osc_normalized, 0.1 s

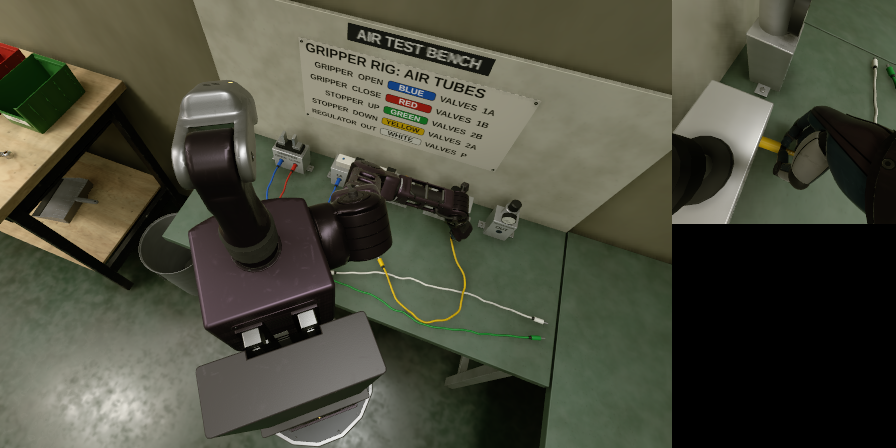R 207 -558 33, 47 4 -88, -71 -57 -41, 0, tips 13 31 90, 16 46 92, 6 37 53, -9 36 47, -19 35 43. Base. Camera -171 -39 1046, 44 -16 -89, -32 -95 1

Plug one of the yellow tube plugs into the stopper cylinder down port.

[0.000, 0.000, 0.000, 0.000, 0.000, 0.000, 1.00, -0.006, -0.044, 0.019, -0.007, 0.050, 0.019, 0.000, 0.000, 0.017, 0.000, -0.001, 0.010, -0.003, -0.003, 0.013, 0.000, 0.000, 0.000]
